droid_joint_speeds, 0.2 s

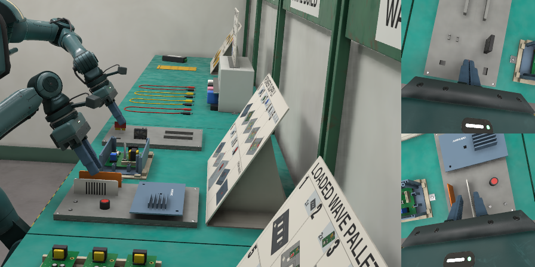R joints 20 47 -23 131 -145 95 43, 437 -250 80, 52 0 -85, 0 -100 0, 25. L joints 73 71 -94 133 -139 68 73, 420 259 57, 53 0 -84, 0 -100 0, 1. Torso joints 334. Base. Camera 674 -1444 508, 0 96 -27, 100 2 5

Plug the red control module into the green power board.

[0.01, 0.00, 0.00, 0.00, 0.01, 0.01, 0.00, 0.77, 0.56, -0.56, 0.07, 0.07, 0.51, 0.62, 0.26, 1.00, -0.005, 0.000, 0.000, 0.00]
